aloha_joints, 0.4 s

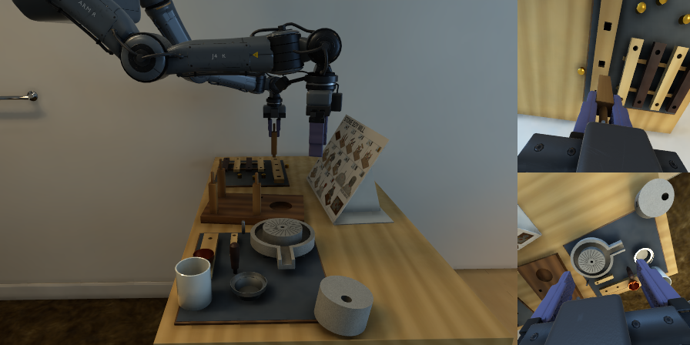R joints 40 -8 -10 58 2 -98 10, 631 -120 314, 0 0 -100, 0 -100 0, 94. L joints 14 20 47 59 -21 -82 -106, 376 637 158, 0 0 -100, -97 -23 0, 23. Torso joints 719. Base. Camera 700 -951 528, -23 92 -32, 97 24 -1
[0.241, 0.350, 0.823, 1.023, -0.361, -1.431, -1.854, 0.24, 0.690, -0.136, -0.171, 1.010, 0.036, -1.711, 0.183, 1.00, 0.719, 0.000, 0.000, 0.000]

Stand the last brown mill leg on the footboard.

[0.136, 0.153, 0.741, 1.321, -0.373, -1.521, -1.738, 0.00, 0.690, -0.136, -0.171, 1.010, 0.036, -1.711, 0.183, 1.00, 0.719, 0.000, 0.000, 0.000]
